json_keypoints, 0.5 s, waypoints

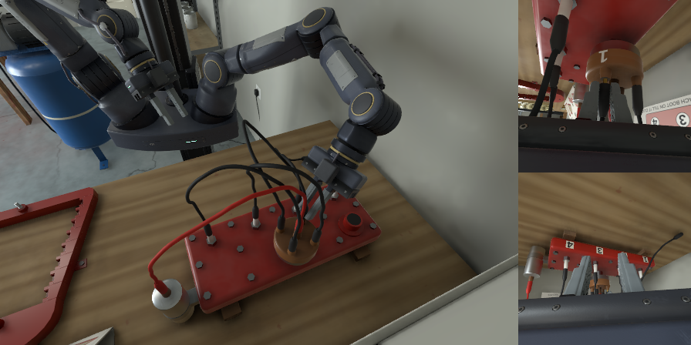R 329 77 228, 40 41 -82, -71 71 0, 34. L 614 354 182, 37 -53 -76, 82 57 0, 13. Base. Camera 884 230 628, -65 7 -76, 11 99 -1
{"right": {"points": [280.8, 28.0, 326.9, 348.3, 57.5, 228.4, 310.2, 95.7, 228.6]}, "left": {"points": [569.9, 418.3, 272.8, 628.3, 363.8, 181.7, 600.7, 344.8, 181.6]}, "base": [0.0, 0.0, 0.000]}

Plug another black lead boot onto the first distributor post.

{"right": {"points": [280.1, 27.7, 327.1, 347.6, 57.2, 228.7, 309.6, 95.4, 228.8]}, "left": {"points": [569.4, 418.1, 248.6, 622.0, 360.5, 156.9, 605.1, 348.8, 156.8]}}
